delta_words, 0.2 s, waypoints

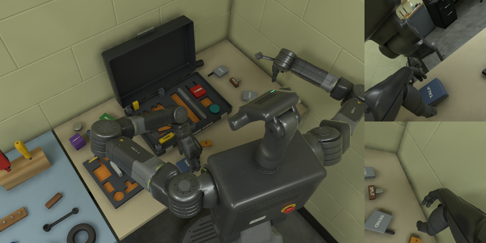R 418 1125 1034, 1 100 -1, 33 0 94, 44, tips 15 17 124, 24 76 125, 7 76 125, -10 40 66, -21 39 59. L 22 1218 647, 0 100 0, -56 0 83, 78, tips 15 0 125, 24 -93 125, 6 -94 125, -10 -40 66, -22 -40 59. Base. Camera 1268, 0 82 57, 100 0 0

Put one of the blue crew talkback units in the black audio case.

R right 0 close 1t500500500i500500500m500500500r500500500l500500500 L down 5 close 4t500498500i500504500m500503500r500500500l500500499 B500500500
